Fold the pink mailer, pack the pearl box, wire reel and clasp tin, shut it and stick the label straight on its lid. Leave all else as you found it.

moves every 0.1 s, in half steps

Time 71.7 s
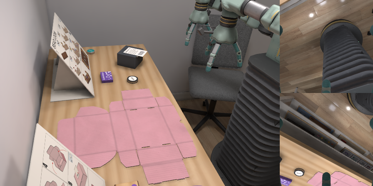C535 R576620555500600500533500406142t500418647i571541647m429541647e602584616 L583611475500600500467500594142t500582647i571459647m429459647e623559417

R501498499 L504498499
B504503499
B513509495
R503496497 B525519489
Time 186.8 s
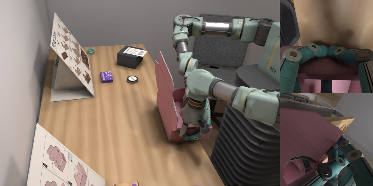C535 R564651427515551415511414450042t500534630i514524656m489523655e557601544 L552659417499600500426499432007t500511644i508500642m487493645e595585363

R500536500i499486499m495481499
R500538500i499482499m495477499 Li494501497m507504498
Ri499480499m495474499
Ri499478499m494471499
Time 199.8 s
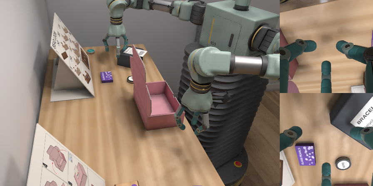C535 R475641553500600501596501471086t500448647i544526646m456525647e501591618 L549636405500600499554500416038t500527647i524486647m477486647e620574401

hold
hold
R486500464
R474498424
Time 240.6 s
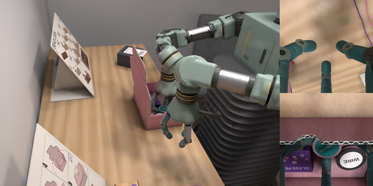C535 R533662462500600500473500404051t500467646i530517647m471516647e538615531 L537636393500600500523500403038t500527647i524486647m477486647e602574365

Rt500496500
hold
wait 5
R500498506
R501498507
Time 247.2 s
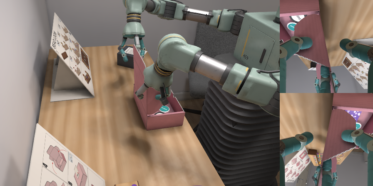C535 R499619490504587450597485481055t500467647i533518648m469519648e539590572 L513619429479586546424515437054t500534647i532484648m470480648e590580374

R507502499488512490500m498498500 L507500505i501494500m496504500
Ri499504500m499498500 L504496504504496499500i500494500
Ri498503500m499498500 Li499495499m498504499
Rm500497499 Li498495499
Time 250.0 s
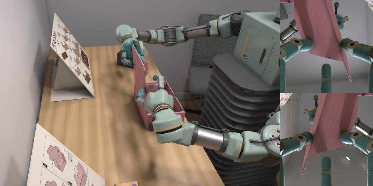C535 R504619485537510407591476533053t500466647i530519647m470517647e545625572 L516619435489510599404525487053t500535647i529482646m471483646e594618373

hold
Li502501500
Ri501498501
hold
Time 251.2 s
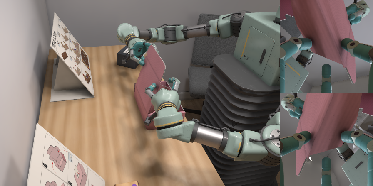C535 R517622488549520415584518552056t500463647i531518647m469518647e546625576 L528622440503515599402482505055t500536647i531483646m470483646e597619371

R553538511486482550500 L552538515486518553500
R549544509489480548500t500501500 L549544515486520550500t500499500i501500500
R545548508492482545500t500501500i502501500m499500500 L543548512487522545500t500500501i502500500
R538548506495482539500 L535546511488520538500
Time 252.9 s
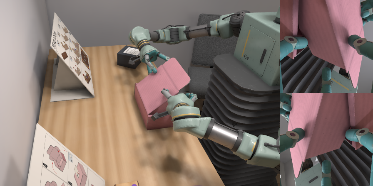C535 R528637492545539419559555559073t500453646i537522646m462522647e553629587 L541636442502538592421445525073t500547646i536478646m462478646e606621365

R501512501501502499500t500506500i494497500m507496499 L503496489t500496500i499502501m505503500
R501510499t500508500i494497500m508495499 L502484482500498506500t500494500i497502500m507504499
Ri496498500 L498484480498502534500t500497499i500500501m503502499
Rt500508499i496498500m505497499 L492490483497504565500t500503500i505497500m495497500
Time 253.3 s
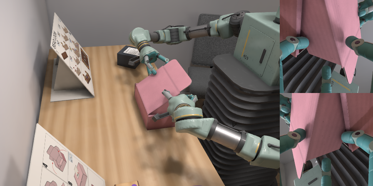C535 R528638492544539419560555559061t500456647i530518645m469518646e553630587 L540635440500539592423441525064t500543646i534480646m467481646e608620364

Rt500508499i496497500m505497499 L489504488496508588500t500507500i509496500m490494500
Ri497498500m503498499 L486510488496508593500i508496500m491495501
Rt500505499i500499500m500500501 L486512488496508596500
Rt500503500i502500500m498501501 L486514488496506588500
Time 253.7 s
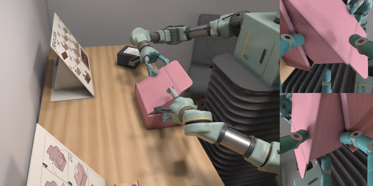C535 R528639492544539419560555559054t500459646i528517646m473516645e553630587 L538637438484538591465411530082t500549646i542476646m458476647e614625362

Rt500502500i503501501m497502501 L492516497496496561500
Rt500501500m497502500 L494518508497486530500
Ri503501501 L496514520500480508500
L498508524501480501500
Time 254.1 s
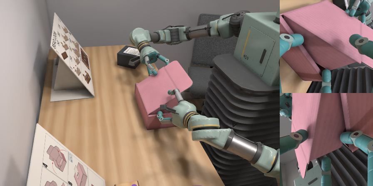C535 R528639492544539419560555559057t500459646i529517646m470517646e553630587 L536640437471534590488406531083t500550646i543475647m457475647e619629361

Rt500501500i503502501m498501501 L498506518500486500500
Ri504502501 L501508510500492500500
Rt500501500 L501512504i500499500
R501494504 L503514503
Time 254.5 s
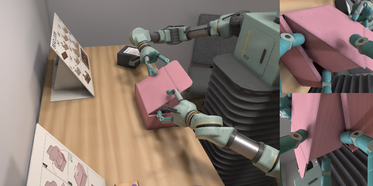C535 R528638492544539419560555559060t500458647i530517646m468519647e553630587 L535641440464533587486406530083t500550646i543477646m456476647e621631361

R498478518
R490458531497498503500t500503499i501500500m502499499 L501510504i501495501m501497500
R475442529490494512500t500507499i495497499m507496498 Lm501495500
R458436517482486522500t500507499i493496498m508496498 Li502492501
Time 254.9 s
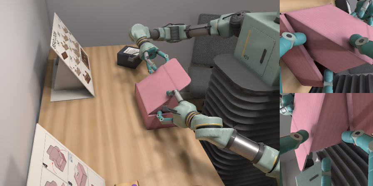C535 R527633496544538419558557558057t500461646i531518646m470518646e553627588 L535642439464533587486406530081t500550646i543480646m456479647e621631361

R445436502479482527500t500507499i492495498m508495498 Lm501494500
R448438488480480526500t500500501i504502501m495503501 Li502491501m501493500
R478444461498478515500i506503502 Li502490501m501492500
R510452431517476506500m493504502 Lt500500501i502489500m501492500
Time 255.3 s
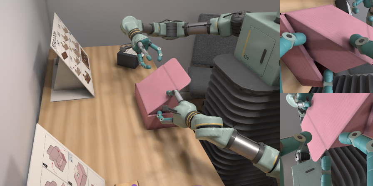C535 R519624495547536419544570557049t500465646i528516646m473516645e546620581 L535642439463533587486406530081t500550646i542480647m456479646e621631361

R534464407527476503500 Li502488500m502491500
R540476398527480503500 Li502487500m502491500
R541486397521484505500e469474404 Lm502491500
R540490398518486508500 Li503487500m502491500
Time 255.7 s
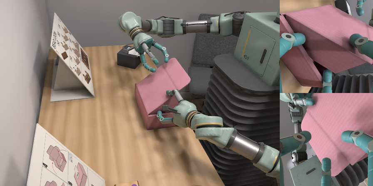C535 R525619478557548433533561572057t500464647i532518647m468518647e539611565 L535641439463533587486406530083t500550647i542478646m456477647e621631361

R540494398515486511500 Li503486500m502491500
R538496405514488512500
R534504436508492512500 Lt500500499i503486499m503491499
R530512473502496514500 Li503485499
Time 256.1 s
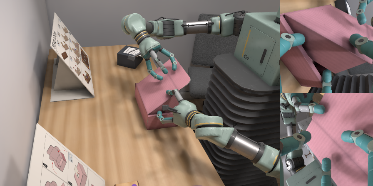C535 R531619462558557442523556579057t500464647i532518647m468518647e536608550 L535641440463533587486406530083t500550647i543478646m456476647e621631361

R525518501496500517500 Lt500499499
R525518510493500522500 Li503484500m503490500
R528514510490500539500
R529510508486500559500
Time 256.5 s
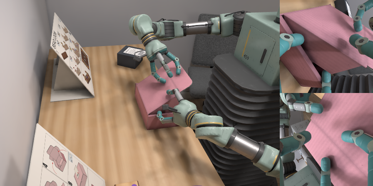C535 R536622462550563441515561578056t500464647i532518647m468517646e537611555 L535641440463533587486406530083t500549646i543476646m457475646e621631361

R529510508482500576500 Lt500501501
R529516508481500583500m499504501 Li503484500
R524522505481500583500
R518528502481500580500e518530546 Lm504493499
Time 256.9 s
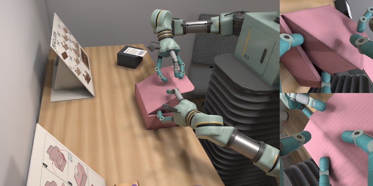C535 R539624464519572433485569570055t500464647i532518647m469512645e539612565 L535641440463533587486406530085t500550647i543475647m456473647e621630361

R506532500483500567500m498508502 Lm504494499
R494536497486500550500m497509502
R480534493493500525500m497510503 Lm504495499
R471532492500500503500m497511503
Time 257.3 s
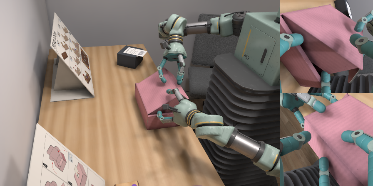C535 R539628464496568427462567564055t500464647i532518647m468513645e541617570 L535641440463533587486406531085t500550647i544475647m456473647e621630361

R464528490503502486500m497512503 Lm504495499
R465522491505502479500 Lm504496499
R473516495m502510500
Rm505509499 Li503484499
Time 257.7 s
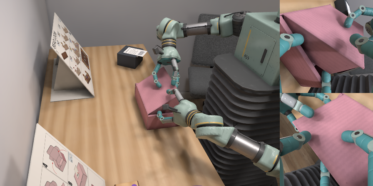C535 R534632462502570429469568566061t500464647i532518647m462519648e541618568 L535641440463533587487406530084t500550647i543476647m457475647e621631361

R493504501501500499500m507508499
Rm508507499
Rm508506499
Rm509505499
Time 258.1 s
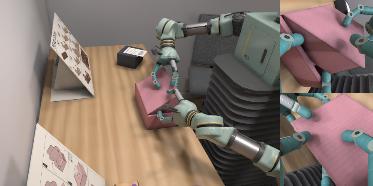C535 R534632462503570429470568566061t500464647i532518647m464521647e541618568 L535641440463533587487406530084t500550647i543476647m457475646e621631361

Rm509504499 Li503483500
Rm509503499 Li503483499
Rm509503499
Ri499501500m509502499
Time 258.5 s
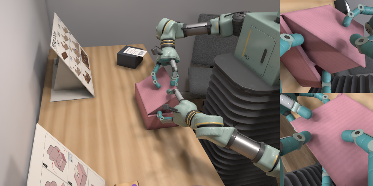C535 R534632462503570429469568566059t500464647i533518647m466521647e541618568 L535641440463533587487406530084t500550647i543476647m457475646e621631361

Lm503495500
Rm509502498
R492496500502502496500i498502499m509501498
R490492498502504490500
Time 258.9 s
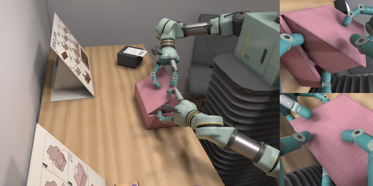C535 R534632462503570429469568566059t500464647i533517647m468521647e541618568 L535641440463533587487406530084t500550647i543476647m457475646e621631361

R490492498503504489500m508501498 L496510501502502487500i503482499
Rm507500499 L493502498505506476500m503495501
L492502494504522475500
Ri497503500m507499499 L495502488502540479500m500500501
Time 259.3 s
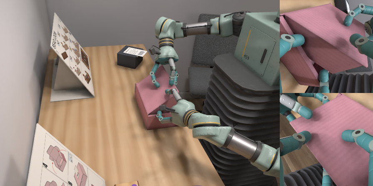C535 R533631461505571430474569568058t500463647i533517646m469521646e540617566 L534640439469534589481406529083t500550647i541476647m460470647e618629362

L499506484499558487500i505481499m498504500
R497502503500502500500i496503501m506498499 L501506483500564492500i506481499m497504500
R503512503498502507500 L502506487502550493500i507481499
R510524505497502514500i496504501m506498499 Li507480499
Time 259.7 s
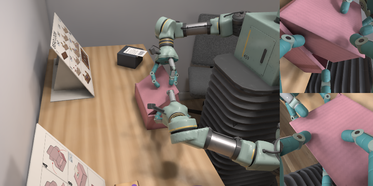C535 R533631461504571429474569568057t500463647i532517646m469520646e540617567 L535640436500535594488407535082t500550647i541476646m457474647e604624368

R515536505496500522500m506498499 Li508481499
R518540505496500525500m506498499 L504508504499504496500
R518544505495500527500i497507500m506498499 L503510503i509482499
R517544504496500522500m506498499
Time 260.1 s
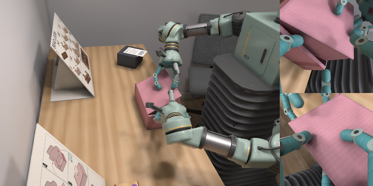C535 R536636462493568427463566565057t500463647i533515647m469519647e543621570 L535639435504535594490407535084t500550647i542474646m457474647e602623369

R512532508500500503500i496508500 L503506503
R509516510505500476500m506497499 L501498501i509483499
R505502514511500455500i495509501 L503492500
R503498519511500447500 L503488497500500497500i509485499
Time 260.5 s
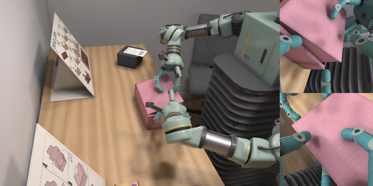C535 R538639463494568427464567565059t500464647i535515647m468519647e544623572 L535639435504535594489407535085t500550647i542472647m457474647e602623369

R504500516511500452500i493510500 L509478481501494504500m500501499
R502508511509500459500i491510499m508498498 L517468460501486510500t500497499i504496499m502502499
R504512504510500466500i491510499 L522460444499482517500t500489500i496508500m509506500
R506514503509500468500 L528456442493484520500t500488500i495513500m510506500
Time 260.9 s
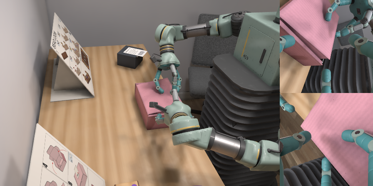C535 R538639465512571431481570569057t500464647i533518647m469518647e543622570 L536635431499535594491407535089t500549647i548463646m458476646e608622364

R506514503508500471500m504499499 L532460458465500518500t500488500i493511500m510506500
R506516503506500471500i496506500m496501501 L538466476434514514500t500488500i491508500m511506500
R504516504507500472500m495502501 L541468492409526513500t500487500i490507500m510506500
R504516504505502473500i500502500m495502501 L544472495400530513500t500494500i490507500m509505500
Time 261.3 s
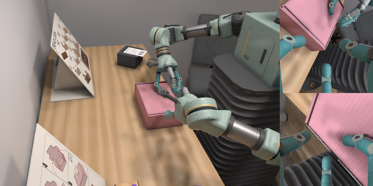C535 R539642465525571434494569572054t500464647i525523646m471517646e543623568 L542629424496561579502421561055t500531647i537478647m472484647e611609359

R504510504505500482500i503502501 L544474495399532511500t500495500i490507500m505503500
R507510502503500489500i503505501 L544474495399532511500i490506500
Ri505505501 L545476496399530511500i496502500
R504506499i506505502 L544478498402528511500t500494498i495503498m508504497
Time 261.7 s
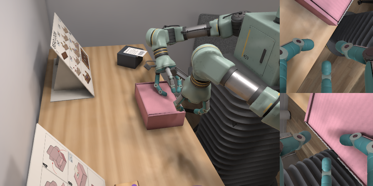C535 R539642466530570435499568573054t500464647i526519645m469519646e542623567 L550627421502595531521469593040t500526647i527485647m477487647e604589362

R504490499i507505502 L533484497429520508500t500500499i498501500m501500500
R504472499i508506503 L517490498460512504500t500501500i496502500
R501454499i508505502
R501446499i504500501 L501498499
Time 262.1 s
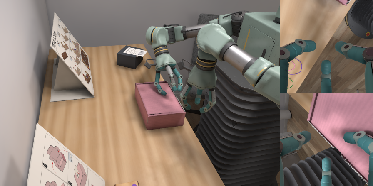C535 R540639466530570436499568573059t500464647i533523648m469519646e542621567 L554625420500600500530501595036t500525646i524486646m479487646e599577367

R503458500i500496499 Lm499500500
R504476502i498496499
Ri498497499
hold
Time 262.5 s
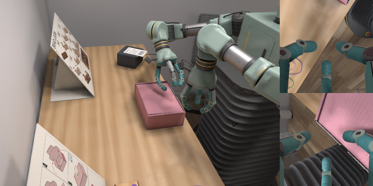C535 R540634466531570436500568574058t500464647i532519647m469519646e541618566 L554625420500600500530500595036t500526647i523487646m478487647e599577367

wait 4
R503496503 L503498503
hold
hold
hold
R472496534483510529500t500504500i497498500m502498500
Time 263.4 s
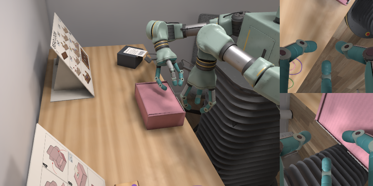C535 R540634466531570436500568574057t500464647i532519647m469519646e541618566 L554625420500600500530500595036t500526647i523487646m478487647e599577367

R442494567466522558500t500512500i490494500m510494500
R416492595457532583500t500512500i490494500m510494500e576552645 L503496503500498500500
R413490601458534590500t500511500i490494500m510494500e590558637 L505496506
R414490598463538593500i495497500m504497500
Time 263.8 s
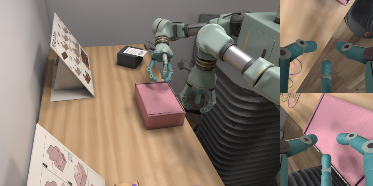C535 R529633476500562422484577561037t500475647i524514647m477514647e551625586 L554625420500600500530500595036t500526647i523487646m478487647e599577367

R412492594470540595500i496497500m504498500
R412492591477544594500t500503499i496498499m504498499
R415492588483546591500t500507497i491495496m509495496 L503498500
R427492575488544579500t500501500i499499500m501499500e585600507 L503498500500498500500
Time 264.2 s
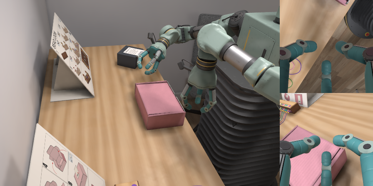C535 R512631492453534419456571555025t500480646i518511646m482511646e568635602 L554625420500600500530500596036t500526647i523487646m478487647e599577367

R441494560491538565500t500498501e581634458
R450494549493536552500i503502502e583664407
R456500543495532542500m498501501e580654389
R470502530e555602415
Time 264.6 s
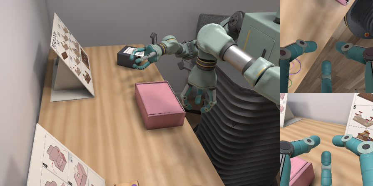C535 R499629504426504432444553564025t500479647i518510646m483510646e582659592 L554625420500600500529500596036t500526647i523487646m478487647e599578367

R487502515498512513500e526546454 L503496500
Re505514482
hold
hold
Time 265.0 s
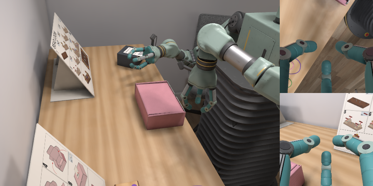C535 R497630506423499436445550567025t500479647i518510646m482510647e586665587 L554625420500600500529500596036t500526647i523487646m478487647e599577367

L503498500
hold
R501496499 L504498499
hold
R501496499
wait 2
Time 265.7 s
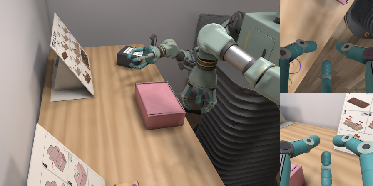C535 R497630505423499436445550567025t500479647i518510646m482510647e585665586 L555625420500600500529500596036t500526647i523487646m478487647e599577367

B499500498
B495500487
B489500470
L504496502 B483500452
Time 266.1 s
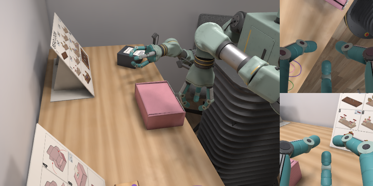C535 R500630513420500440448550569025t500479647i518510646m482510647e590665589 L553625425500600500534500594036t500526647i523487646m478487647e596577369

R508496503500500500500 B478500439
R506496503 B475500430
B474500426
B475501429
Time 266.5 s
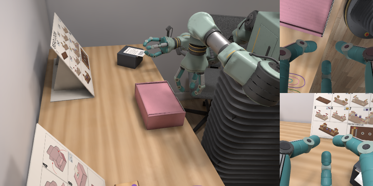C535 R517629544410500457463550578025t500479647i518510646m482510647e618665600 L552625447500600500551500586036t500526647i523487646m478487647e584577383

B477501437
B482500450
B488500466
B495500484
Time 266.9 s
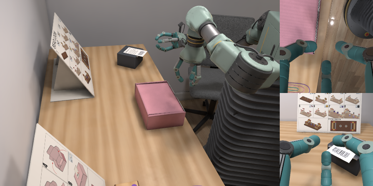C535 R531629561405500469473550582025t500479647i518510646m482510647e640665605 L553624461500600500561500579036t500526647i523487646m478487647e575577395

hold
hold
hold
hold
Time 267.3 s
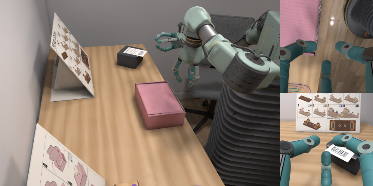C535 R530630561405500469473550582025t500479647i518510646m482510647e641665605 L552625461500600500561500579036t500526647i523487646m478487647e575577396

hold
hold
hold
hold
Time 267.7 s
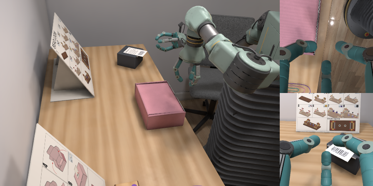C535 R530630561405500469473550582025t500479647i518510646m482510647e642665605 L553625461500600500561500579036t500526647i523487646m478487647e575577396

R494520500e501514480
R486544499e506528462
R479564500500498500500e508538447
R474568502e505536449
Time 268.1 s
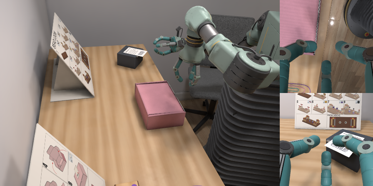C535 R528637561405500468472550582025t500479647i518510646m482510647e643669601 L553625461500600500561500579036t500526647i523487646m478487647e575577396

R474568502e503524465
R476564500e501512480
R484544501e500502494
Re499500499
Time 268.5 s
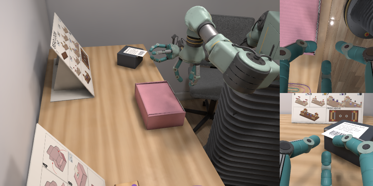C535 R524647562405500468472550582025t500479647i518510646m482510647e644672596 L553625461500600500561500579036t500526647i523487646m478487647e575577396

hold
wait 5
R501496501
hold
hold
